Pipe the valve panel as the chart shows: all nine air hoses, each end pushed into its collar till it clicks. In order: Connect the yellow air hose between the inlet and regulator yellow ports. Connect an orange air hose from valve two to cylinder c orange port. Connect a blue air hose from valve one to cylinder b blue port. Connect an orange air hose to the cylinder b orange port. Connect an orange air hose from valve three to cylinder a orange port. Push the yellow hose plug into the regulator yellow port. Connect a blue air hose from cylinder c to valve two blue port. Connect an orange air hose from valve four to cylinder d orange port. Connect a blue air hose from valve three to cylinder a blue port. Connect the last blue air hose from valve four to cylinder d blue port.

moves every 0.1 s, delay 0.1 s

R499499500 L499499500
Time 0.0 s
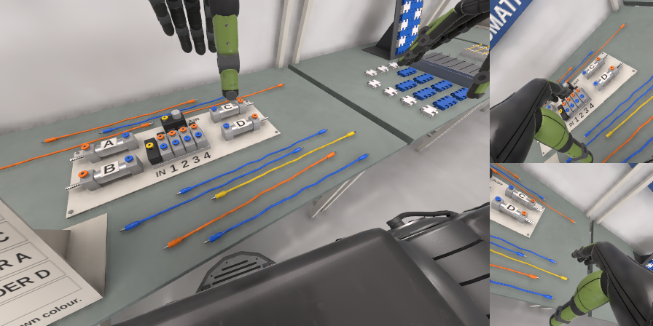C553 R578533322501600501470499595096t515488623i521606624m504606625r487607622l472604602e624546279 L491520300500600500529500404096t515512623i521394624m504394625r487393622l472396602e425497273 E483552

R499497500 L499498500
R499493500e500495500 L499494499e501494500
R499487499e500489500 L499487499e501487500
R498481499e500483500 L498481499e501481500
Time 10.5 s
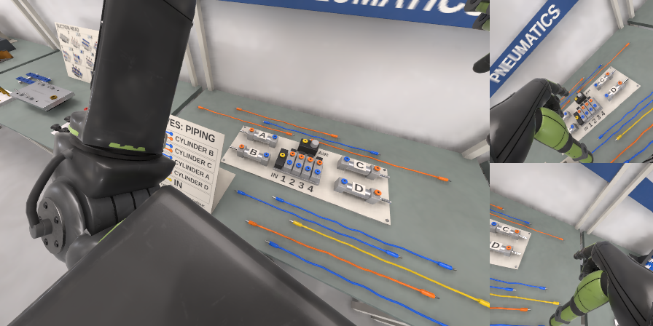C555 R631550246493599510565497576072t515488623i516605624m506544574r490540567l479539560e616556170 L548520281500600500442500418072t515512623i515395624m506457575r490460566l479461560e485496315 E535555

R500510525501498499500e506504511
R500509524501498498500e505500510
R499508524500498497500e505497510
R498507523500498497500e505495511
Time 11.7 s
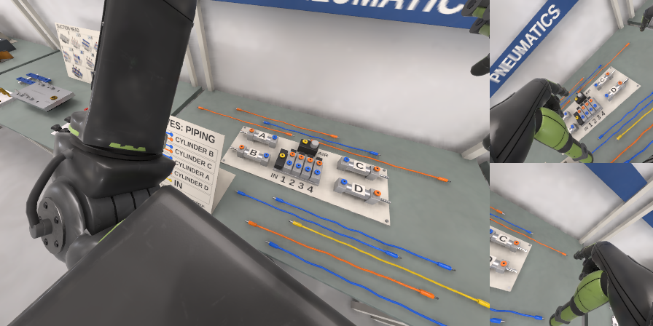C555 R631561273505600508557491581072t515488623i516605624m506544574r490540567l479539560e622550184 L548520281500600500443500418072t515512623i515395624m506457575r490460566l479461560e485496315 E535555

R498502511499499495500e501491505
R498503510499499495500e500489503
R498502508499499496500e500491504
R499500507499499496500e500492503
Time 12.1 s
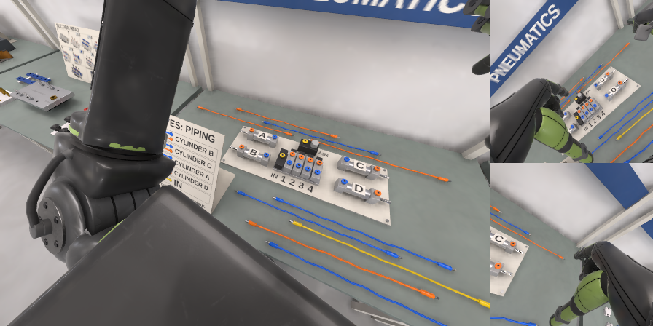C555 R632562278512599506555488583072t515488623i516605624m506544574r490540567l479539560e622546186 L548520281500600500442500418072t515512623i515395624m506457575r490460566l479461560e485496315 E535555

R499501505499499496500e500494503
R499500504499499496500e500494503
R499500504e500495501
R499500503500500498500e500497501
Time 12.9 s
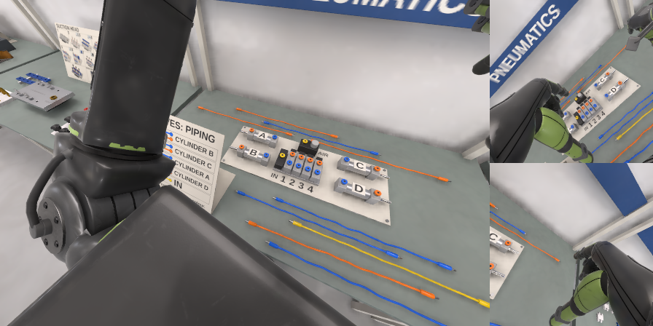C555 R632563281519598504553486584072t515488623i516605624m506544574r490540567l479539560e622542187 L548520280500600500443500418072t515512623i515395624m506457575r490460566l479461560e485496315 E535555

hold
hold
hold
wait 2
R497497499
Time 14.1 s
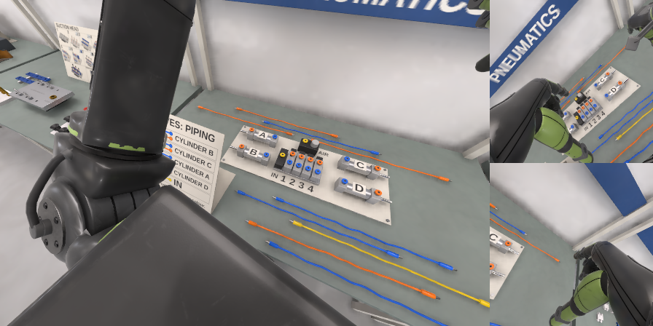C555 R632562281519598505553486584072t515488623i516605624m506544574r490540567l479539560e622542187 L548519280500600500442500418072t515512623i515395624m506457575r490460566l479461560e485496315 E535555

R502510500498499499500t500512501i500488501 L498520504501499501500e492496502
R503516501498499499500t500513499i499485495 L498531506501498502500t500486501i500513495e488494500
R505521501498499498500t500511494i500486488 L498539508501498503500i501513483e486492497
R506524501498499498500t500513486i500486483 L498545510502498503500t500496497i501511485e488491495
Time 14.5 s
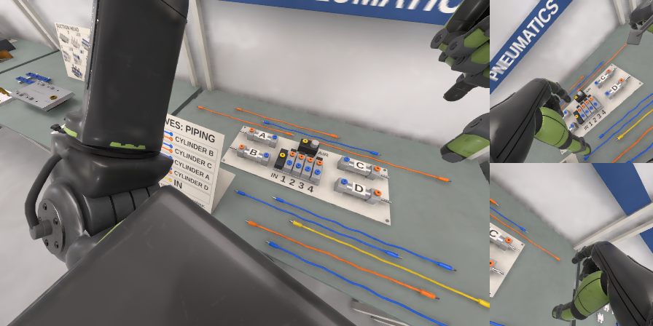C555 R634569281520598502552488585049t515502624i515588622m506544574r490540567l479539560e622544187 L548530283498600501444499417048t515498625i515413621m506457575r490460566l479461560e480494315 E535555

R507526501497499498500t500511485i501489488 L498550511502498504500t500494493i501510489e498499500
R507528501497498498500t501511488i501490494 L498552511502498504500t501490485i501509497
R507529502497498498500t501512494i501490499 L499552511502498504500t500490484i501512500
R508528502497498498500t501510498i501488500 L499551511502498503500t500490488i501511500
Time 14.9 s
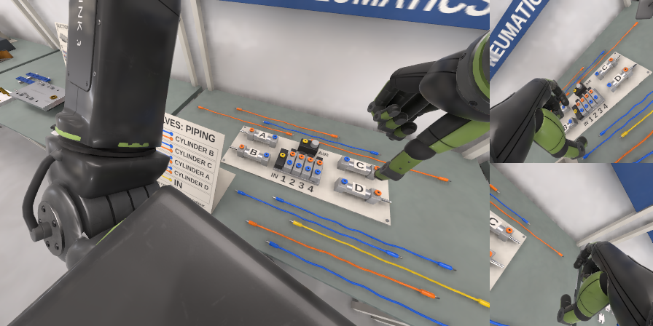C555 R637579282522597499550490586029t516516609i516575608m506544574r490540567l479539560e623546187 L548549287492600504446499416033t516490618i516426608m506457575r490460566l479461560e481494316 E535555

R507527502497498497500t501511499i500495500 L499551510502498503500t501490495i501505500
R506527501498499497500t501507500i501495500 L498551510502498503500t501490499i500503500
R506527501498499498500 L498551510502498504500t501490500
R507528501497498498500t500498500i501497499r500500499 L498552510502498504500t501492500
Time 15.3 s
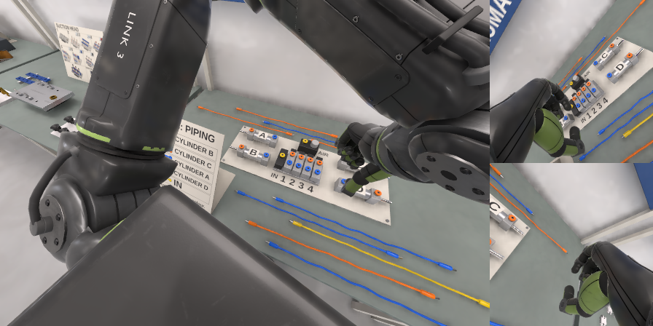C555 R641593282526596495547492588010t517529607i518565608m506544574r490540567l479539560e623550188 L548574292486599506449499414014t517476607i518436608m506457574r490460566l479461560e491504320 E535555

R507528502497498497500t500504497i501489495m500500498r500501498l500501498 L499552510502498503500t500500499i501504499m500500499r500500499l500500499
R507528502497498497500t500501499i500498499m500499500r500501500l500500499 L499551510501498503500t501494496i502511495m500500497r500500497l500500498
R506527502497498498500t501508497i501493497m500500498r500501498l500500498 L499550510502498504500t500498500i500500499m500499500r499500500l501500500
R506524501498498498500t500500501i499505502m500500501r500500501l500500501 L499546510502498503500i499497501m500500501l500500501e520538508
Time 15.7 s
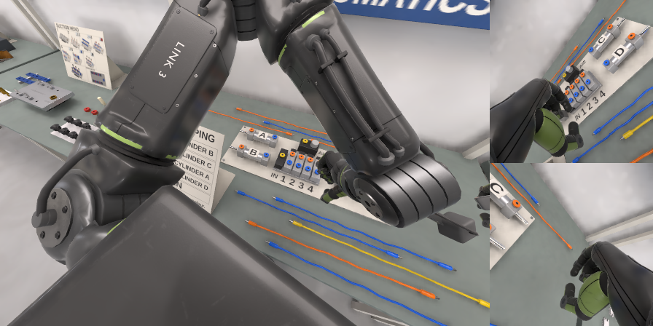C555 R645604283529595491545494589004t517532605i519557605m506543573r490540565l479539559e623553190 L548594296481598508452498412007t517471606i519441607m506457573r491460565l479461559e498513322 E535555

R505521501498499498500 L499540508501498502500r500500501l500500501e514546514
R504517501t500497502 L498532506501498502500e509545514
R502511501499499499500m500500501 L498523505e505534509
R500505499i500501501 L499512502e503519504
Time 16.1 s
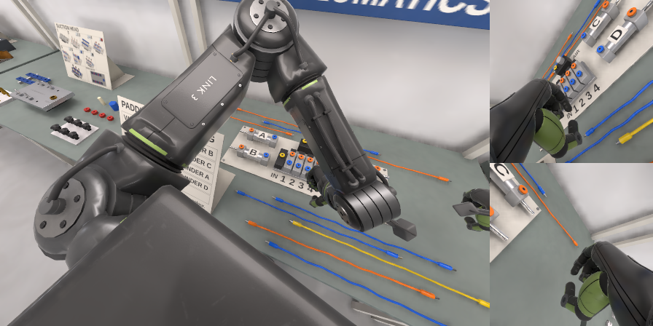C555 R648614283531594489543496590006t517532606i518562607m506543574r490540566l478539560e624556192 L548612300476597509455497411006t517469607i518438608m506457574r490460566l478461560e504530326 E535555

R499501499
hold
hold
R498498500500500499500 L498499500
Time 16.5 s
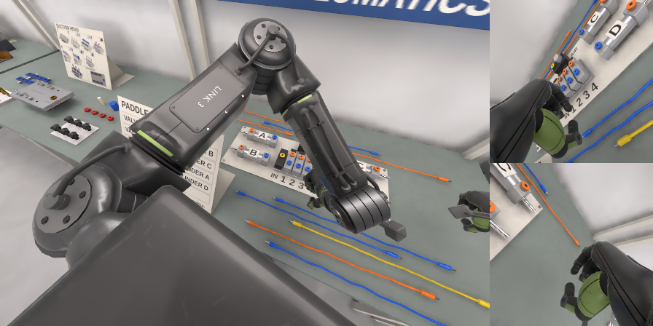C555 R648616283532594488542497591007t518532606i518563608m506543574r490540566l478539560e624556192 L548616301476597510455498411006t517469607i518438608m506457574r490460566l479461560e505535328 E535555

hold
B496499497
B484497489
B468494479
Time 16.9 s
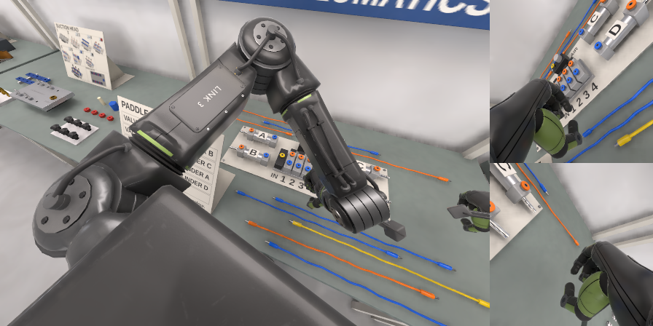C555 R648616283533594488542497591007t518532606i518563608m506543574r490540566l478539560e623556192 L548616301476597509455497411006t517469607i518438608m506457574r490460566l479461560e505535327 E535555

L497497494501500500500 B455492470
B450492466
B451492467
R499500504 B460493473
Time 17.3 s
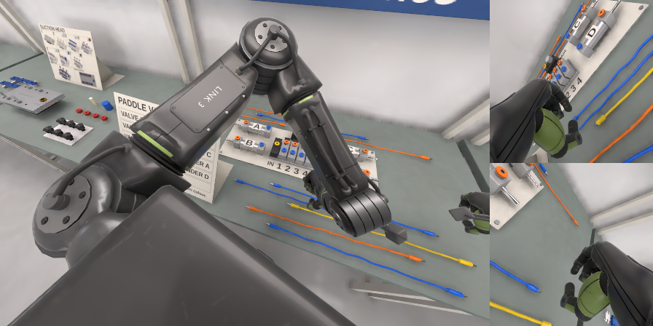C555 R648615282533594489543496590007t518532606i518563608m506543574r490540566l478539560e622556188 L547615300476596510455498411006t517469607i518438608m506457574r490460566l479461560e505535325 E535555

L500502508 B476496483
hold
hold
hold
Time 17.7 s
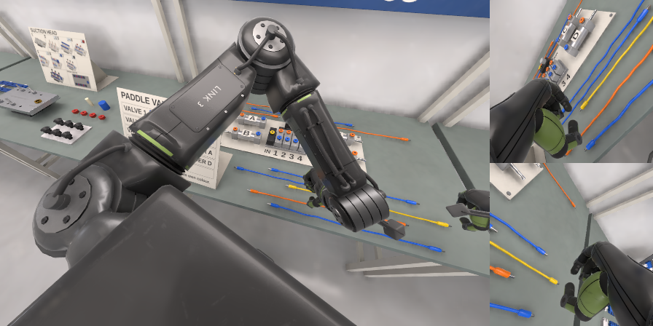C555 R649615285533594489542496591007t518532606i518563608m506543574r490540566l478539560e625556196 L548616302476596510455498411006t517469607i518438608m506457574r490460566l479461560e506535330 E535555

hold
hold
hold
hold
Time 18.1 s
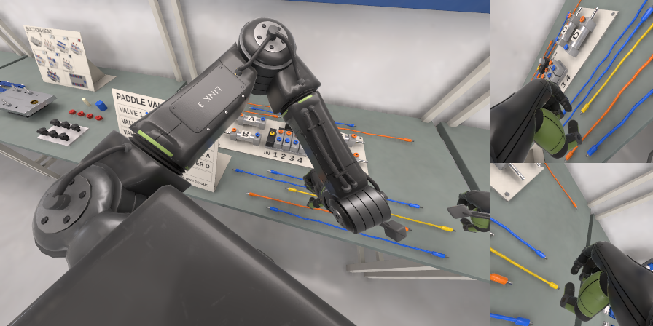C555 R648616283533594488542497591007t518532606i518563608m506543574r490540566l478539560e623556191 L548616300475596510455497411006t517469607i518438608m506457574r490460566l479461560e505535326 E535555

hold
hold
hold
R504500500498499498500 L499501506501499502500
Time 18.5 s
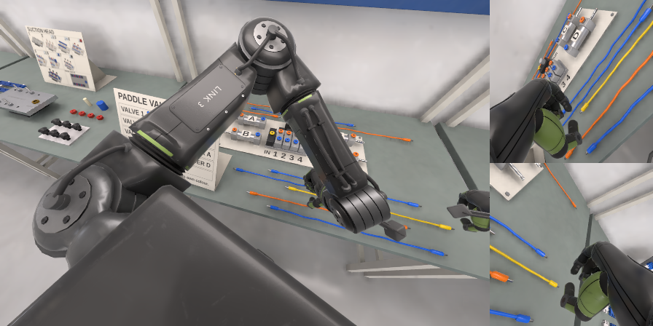C555 R648616284533594488542497591007t518532606i518563608m506543574r490540566l478539560e624556192 L548616301475596510455498411006t517469607i518438608m506457574r490460566l479461560e505535327 E535555

R510503501496497496500 L499503513502497505500
R516507504495496495500 L500507522503495508500e501512502
R519510506493495494500 L501511527504494511500e502519503
R521514507492494492500 L502515530504494513500e504525502
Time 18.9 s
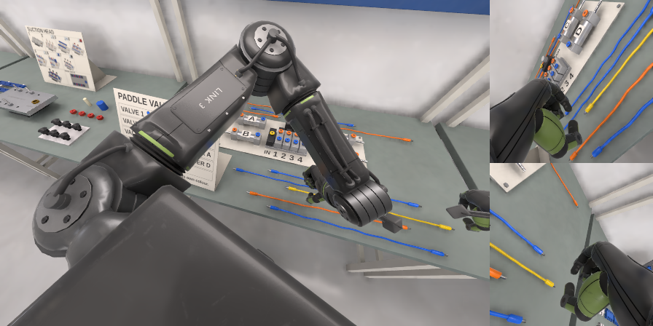C555 R653618284537592485539499592007t518532606i518563608m506543574r490540566l478539560e624557195 L548618307468594511459497409006t517469607i518438608m506457574r490460566l479461560e505537328 E535555

R521518508492494491500 L502519530505494513500e504532502
R518523506493494492500 L502523524504495512500e505539500
R512525504494495493500e499505510 L501526517503496510500e505541497
R505523502496497495500e499510512 L500524509503498506500e503536496
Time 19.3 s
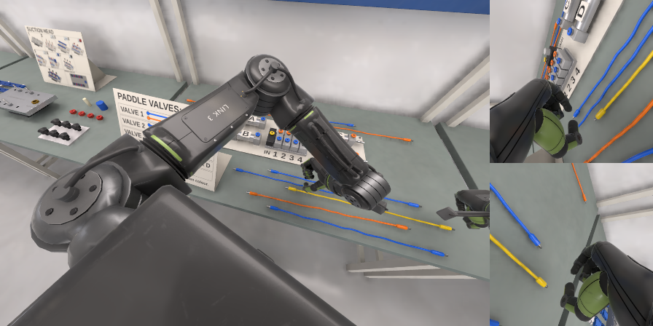C555 R663627287550584478530507595007t518532606i518563608m506543574r490540566l478539560e624560204 L548627319448585512469494405006t517469607i518438608m506457574r490460566l479461560e507555328 E535555

R501518501e499510509 L499519503502499502500e502529496
R499510500500499499500 L499511500e500517498
hold
hold
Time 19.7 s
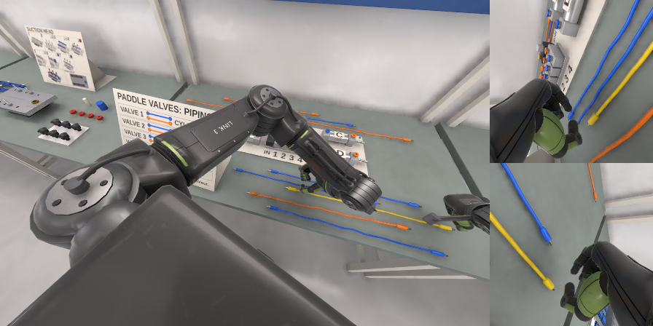C555 R664634288553581477528509595007t518532606i518563608m506543574r490540566l478539560e624562206 L548634321444582512471495404006t517469607i518438608m506457574r490460566l479461560e507562327 E535555

L498499500500500500500
E498500
E481498
E452493
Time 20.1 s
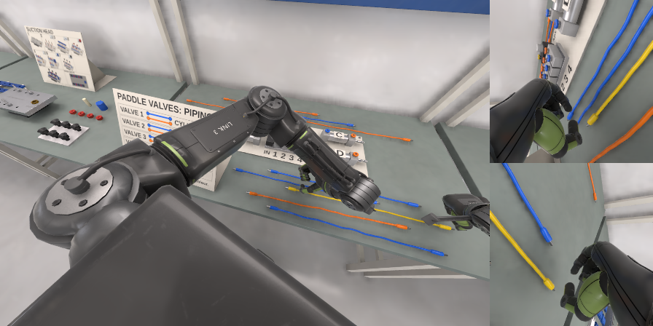C555 R664634290554582478527509596007t518532606i518563608m506543574r490540566l478539560e625562208 L547634322444582512473495404006t517469607i518438608m506457574r490460566l479461560e505562328 E534555

E419488
E396485
L499499499 E391485
E407487
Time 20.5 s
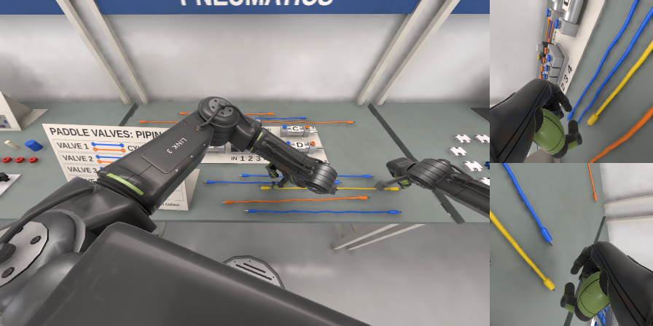C552 R630635347558582499489509599007t518532606i518563608m506543574r490540566l478539560e625563256 L510635333444582490510495401006t517469607i518438608m506457574r490460566l479461560e470563323 E512552

E439491
hold
hold
hold
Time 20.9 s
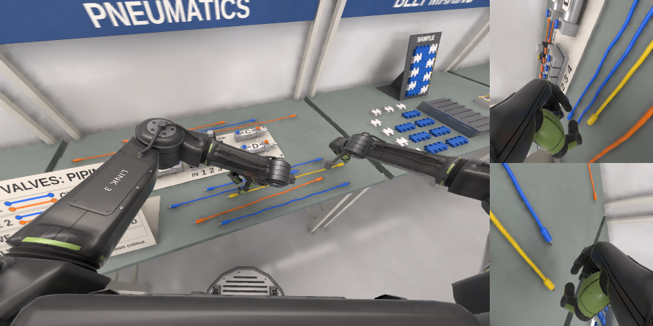C550 R604636371557582511469509595007t518532606i518563608m506543574r490540566l478539560e617564281 L489636333447582478531495405006t517469607i518438608m506457574r490460566l479461560e452564314 E500550

hold
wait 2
R500507497500501500500 L500507499e499512498
R500516495 L500516499e500523496
R500523495500501500500 L499523499e500527495
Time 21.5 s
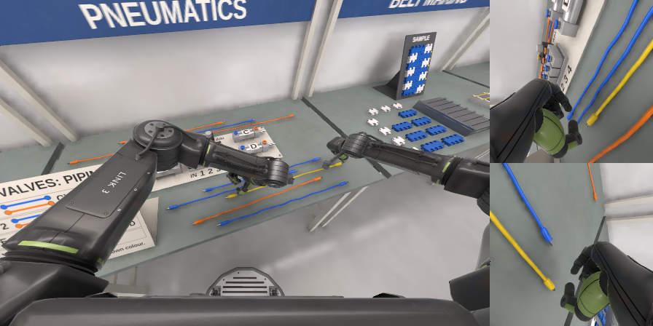C550 R603638371557582511469509595007t518532606i518563608m506543574r490540566l478539560e616565282 L489638333447582478531495405006t517469607i518438608m506457574r490460566l479461560e451569314 E500550

R500524495500502500500 L499525498e502527494
R500522496 L500523498e501527493
R499517498 L500517499e500523493
R499509499 L499510499e500514495
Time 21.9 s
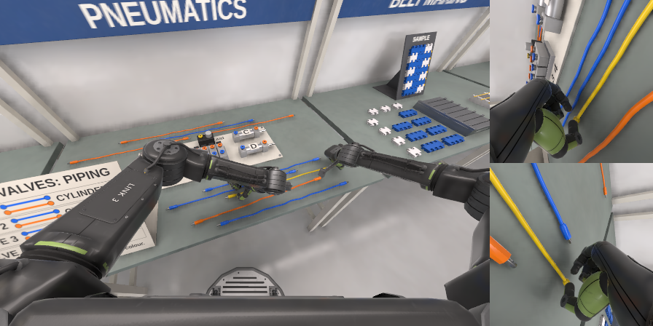C550 R604648370557582510471509595007t518532606i518563608m506543574r490540566l478539560e615570283 L489648332447582478531495405006t517469607i518438608m506457574r490460566l479461560e451579311 E500550

hold
R499499499 Li500499501
hold
hold
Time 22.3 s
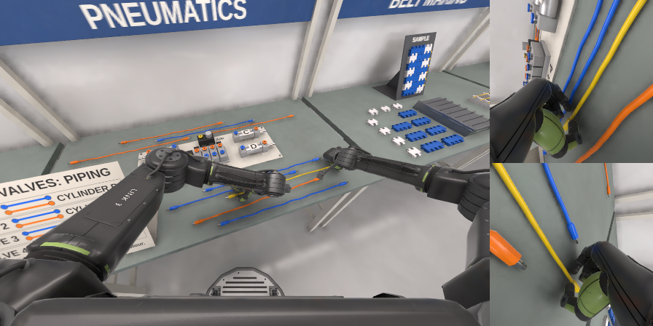C550 R604650370557582510471509595007t518532606i518563608m506543574r490540566l478539560e614570284 L489650333447582478531495405006t517469607i518438607m506457574r490460566l479461560e451581311 E500550

hold
R500500500 Li500499501
R501500501 Le499505498
R501500501
Ri499501500
hold
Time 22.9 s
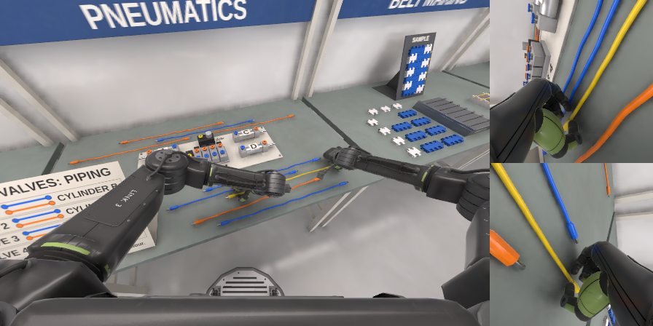C550 R604650371557582510471509595006t518532606i518562607m506543574r490540566l478539560e614570284 L489650333447582478531495405006t517469607i518438608m506457574r490460566l479461560e451582310 E500550

Li499498501
Rt500505500i500497501 Lt500495500i500504501
Ri500496501
Li500505500
Rt500502500i501495500 Li501506499
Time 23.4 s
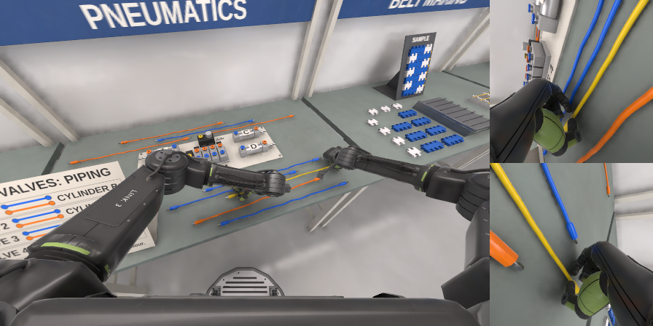C550 R604650371557582510471509595000t518536606i518559608m506543574r490540566l478539560e614570284 L489650333447582479531496405001t517464607i518440609m506457574r490460566l479461560e451582310 E500550

Ri501495500 Li501506499
Rt500501500 Lt500499500i501506500
Rt500496500i500496500 Lt501503500i501505500
Ri500495500 Li501505499
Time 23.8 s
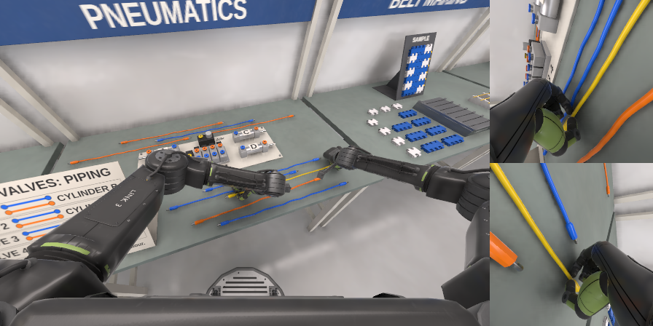C550 R604650371557582510471508595000t518536607i519555608m506543574r490540566l478539560e614570284 L489650333447582479532496405000t517464607i519445609m506457574r490460566l479461560e451582310 E500550

Lt501497498i501505497
Ri501495499 Lt501485492i502513491m500500498r500500498l500500498
Ri501495499 Lt502477486i504518486m500500497r500500497l501500497
Lt500498499i500503499m500499500r500500501l501500500
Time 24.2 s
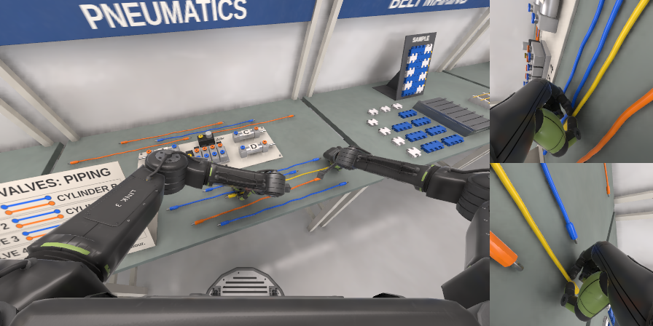C550 R605650371557582510471509595000t518533607i519551608m506543574r490540566l478539560e614570284 L489650333447582478532496405000t518463606i520447607m506457572r490460564l479461558e451582310 E500550

Rt500510496i501492495m500500499r500500499l501500499 Lt501489493i502512493m500500499r500500499l500500499
Rt501519489i503485488m500500497r500500497l501500497 Lt502480486i504519486m500500497r500500498l500499498
Rt503526484i504480482 Lt503477484i505521484l500500497
Rm500500497r500500497l501500497 Lm500500497r500500497l501499498
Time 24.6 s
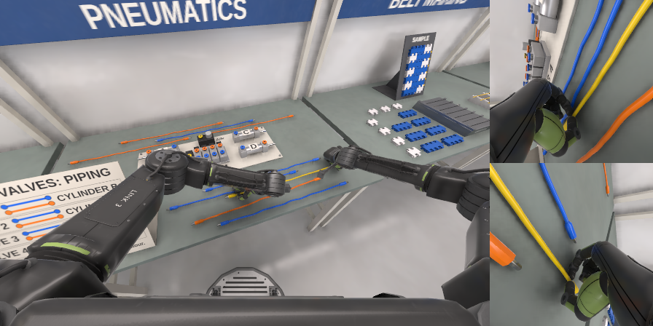C550 R605650371557582510471509595000t518535606i520550607m506543572r490540564l479539557e614570284 L489650333447582478531496405000t518463606i519447607m506457570r490460562l479460556e451582310 E500550

Rm500500497r500500497l501500497 Lt503477483i505521483m500500497r500500497l501499498
Ri505479482m500500497 L499500498t503476483i505522483m500500497l500499498
R499498499500500500500t503525484m500500497r500500497l500500498 L499499498500500499500m500500497r500500497l500500498
R499494499500500502500m500500497r500500497l500500498 L499495498501500498500i505522482m500500497l500500498
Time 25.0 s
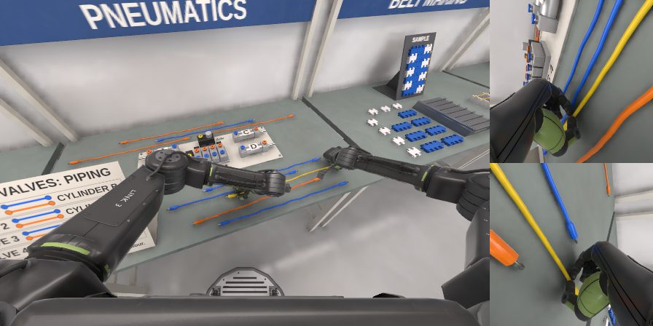C550 R604650371557582510471509595000t518535606i519550608m506543568r490540561l479539555e614570284 L489650333447582479532496405000t518462607i519448608m507456566r491460559l479459554e451582310 E500550

R498487499499500504500t503525483m500500497l500500498 L500487498502500496500t504475482i506523481r500499498l500499498
R497477498498501507500t503522485i505480483m500500497r500501497l500501498 L500478498502500492500m500499498e487487506
R494468497497501511500t502518489i504483487m500500497l500501498 L501470499504500489500r499499499l500499499e484474509
R491462497496500514500t501514492i503487490m500500497r500501497l500501498 L502463499505500486500t504475481m500499499r499499499e481468509
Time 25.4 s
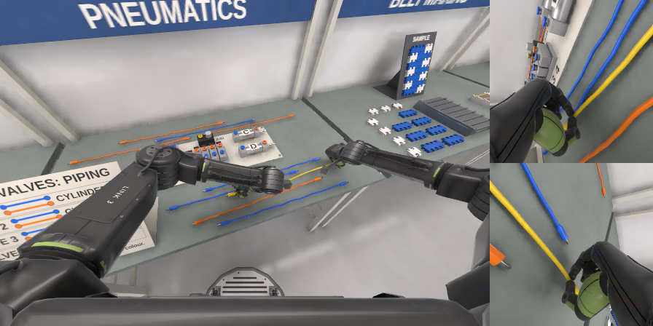C550 R603642370548588507471508595000t518536607i519550608m507544565r490541557l479540552e617565281 L490641333456588482531496405000t518463608i519448609m507456563r490459557l478458552e445576312 E500550

R487458496496500516500i503487491m500501498r500501498l500501499 L502459499505500484500l500500499e476466507
R483458495495500518500t501513493i503488491 L501459499505501483500r500499499e472470504
R478458495495499518500m500501499r499502500l500501500 L501459499505501482500r500499499e470476500
R474459494494498518500t501515491i503486489m500501500 L499460498505501482500e470473498
